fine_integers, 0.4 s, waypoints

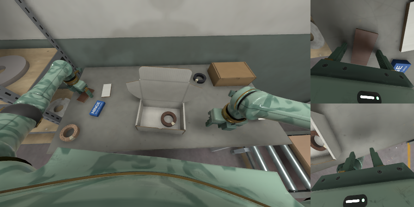R 319 -240 129, 6 -1 -100, -1 -100 1, 44. L 499 515 15, 0 0 -100, -26 -97 0, 87. Base. Head 6 59. Camera 132 7 584, 51 5 -86, 10 -99 0
31904,-24030,12911,31330,-149,875,4432,49901,51518,1477,-31136,4087,63,8711,0,0,0,1013,10300

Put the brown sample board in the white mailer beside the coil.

31860,-24023,12936,31331,-150,881,4432,49931,51478,979,-31156,4086,-16,8711,-15,2,3,1040,10282
